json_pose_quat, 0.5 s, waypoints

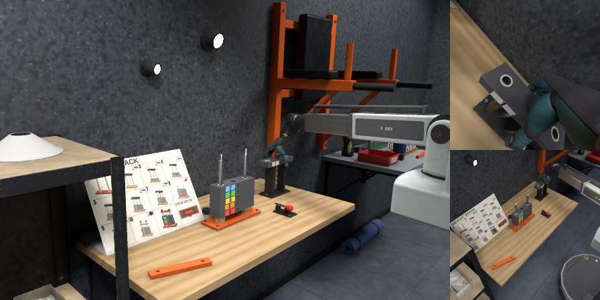R 830 -58 149, -9 -10 -99, 95 28 -11, 93, tips 15 -8 122, 21 101 119, 4 103 123, -12 103 119, -28 100 99. Base. Camera -374 1196 586, 77 -60 -21, -61 -79 2
{"arm": {"position": [0.830, -0.058, 0.149], "rotation": [0.005, -0.596, -0.800, 0.065], "gripper": 0.093, "thumb": [0.015, -0.008, 0.122], "index": [0.021, 0.101, 0.119], "middle": [0.004, 0.103, 0.123], "ring": [-0.012, 0.103, 0.119], "little": [-0.028, 0.100, 0.099]}, "base": [0.000, 0.000, 0.000]}

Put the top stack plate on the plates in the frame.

{"arm": {"position": [0.831, -0.058, 0.143], "rotation": [0.004, -0.596, -0.800, 0.065], "gripper": 0.090, "thumb": [0.015, -0.004, 0.122], "index": [0.021, 0.100, 0.120], "middle": [0.004, 0.099, 0.123], "ring": [-0.012, 0.098, 0.119], "little": [-0.028, 0.099, 0.100]}}
